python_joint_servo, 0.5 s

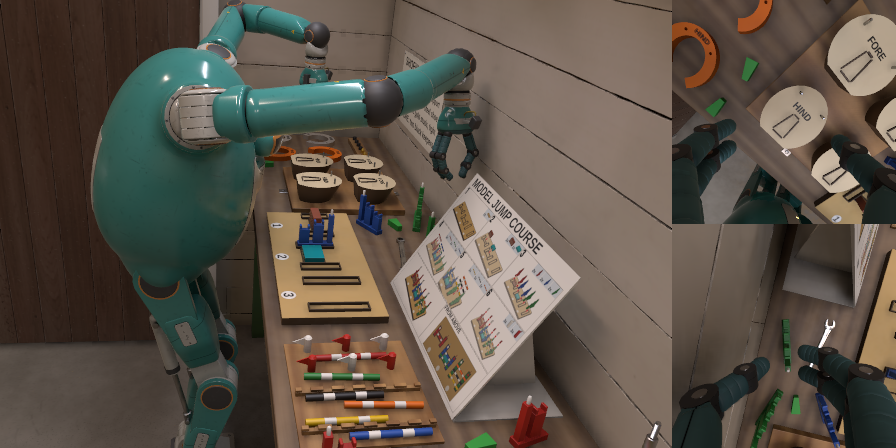R joints 105 41 -74 66 88 -103 -151, 577 -159 219, 6 -21 -98, -96 -29 0, 27, tips 0 -23 146, 12 22 147, -12 22 147. L joints 82 103 -61 132 -72 87 5, 314 332 189, 1 0 -100, 70 -71 1, 94, tips 0 56 146, 12 -55 147, -12 -55 147. Torso joints 478. Base. Camera 62 -1417 685, 18 89 -42, 98 -16 9
right.servo_j([1.830, 0.715, -1.291, 1.145, 1.542, -1.794, -2.636])
right.gripper.move(0.027)
right.move_thumb(0.000, -0.023, 0.146)
right.move_index(0.012, 0.022, 0.147)
right.move_middle(-0.012, 0.022, 0.147)
left.servo_j([1.433, 1.803, -1.060, 2.305, -1.253, 1.513, 0.079])
left.gripper.move(0.094)
left.move_thumb(0.000, 0.056, 0.146)
left.move_index(0.012, -0.055, 0.147)
left.move_middle(-0.012, -0.055, 0.147)
torso.move(0.478)
base.move(0.000, 0.000, 0.000)

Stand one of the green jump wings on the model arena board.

right.servo_j([1.789, 0.715, -1.294, 1.180, 1.523, -1.760, -2.611])
right.gripper.move(0.028)
left.move_index(0.012, -0.054, 0.146)
